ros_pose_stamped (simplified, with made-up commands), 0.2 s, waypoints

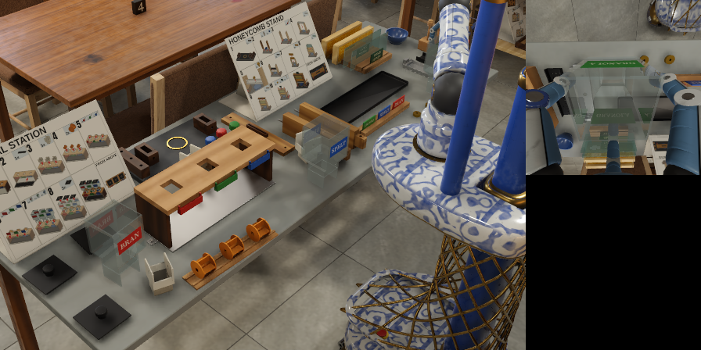R 382 -556 191, -1 1 -100, 50 87 0, 107, tips 0 -65 147, 55 30 147, -50 29 147. Base. Camera -652 1490 1342, 54 -57 -62, -72 -69 1
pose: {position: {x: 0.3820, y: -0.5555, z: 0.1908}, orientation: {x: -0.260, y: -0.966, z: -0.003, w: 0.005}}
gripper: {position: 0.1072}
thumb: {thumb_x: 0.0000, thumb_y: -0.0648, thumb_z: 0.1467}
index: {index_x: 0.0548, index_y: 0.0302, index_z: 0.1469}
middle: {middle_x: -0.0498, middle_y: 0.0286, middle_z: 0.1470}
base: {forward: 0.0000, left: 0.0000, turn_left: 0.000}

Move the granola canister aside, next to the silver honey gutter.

pose: {position: {x: 0.3823, y: -0.5555, z: 0.1822}, orientation: {x: -0.251, y: -0.968, z: 0.002, w: 0.006}}
gripper: {position: 0.0919}
thumb: {thumb_x: 0.0020, thumb_y: -0.0376, thumb_z: 0.1467}
index: {index_x: 0.0244, index_y: 0.0017, index_z: 0.1419}
middle: {middle_x: -0.0327, middle_y: 0.0166, middle_z: 0.1451}
base: {forward: 0.0000, left: 0.0001, turn_left: 0.000}
